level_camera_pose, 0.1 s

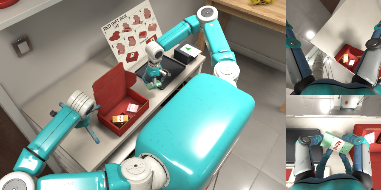R 40 911 856, 0 100 0, -100 0 -9, 58, tips 0 -40 123, 37 0 122, 0 32 122, -11 0 121. L -269 778 506, -29 93 23, -71 -37 60, 126, tips 0 105 99, 104 0 100, 0 -104 100, -104 0 100. Base. Camera 1901, -1 76 64, 100 2 0
R510728464500600500400500491058t500500500i500500500m500500500r500500500 L433694376471593523429463560126t500500500i500500500m500500500r500500500 B500500500

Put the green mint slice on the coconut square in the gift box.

R502727455500600500400500491044t500509498i487495496m500499500r509495495 Li502500498m500499498r499500498
